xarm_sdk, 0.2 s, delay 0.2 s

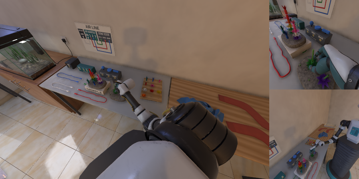R 559 -249 69, 26 46 -85, 87 -49 0, 15, tips 15 25 124, 15 68 125, 7 43 71, -10 40 63, -21 40 57. Base. Head -40 51. Camera 54 -52 705, 48 -40 -78, -64 -77 0
arm.set_servo_cartesian([559.1, -249.1, 68.8, 179.8, -32.0, 60.9])
arm.set_gripper_position(132)
arm.move_thumb(15.0, 25.5, 124.3)
arm.move_index(14.9, 67.9, 125.1)
arm.move_middle(6.8, 42.9, 71.1)
arm.move_ring(-9.6, 39.8, 62.8)
arm.move_little(-21.4, 40.0, 56.5)
base.move(0.0, 0.0, 0.0)
head.move(-39.6, 50.6)

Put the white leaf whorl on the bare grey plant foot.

arm.set_servo_cartesian([555.1, -273.2, 88.2, 180.0, -31.6, 57.5])
arm.set_gripper_position(227)
arm.move_thumb(15.0, 18.5, 124.3)
arm.move_index(14.9, 75.4, 125.1)
arm.move_middle(6.3, 43.5, 73.4)
arm.move_ring(-9.5, 40.2, 65.8)
arm.move_little(-21.5, 40.1, 58.6)
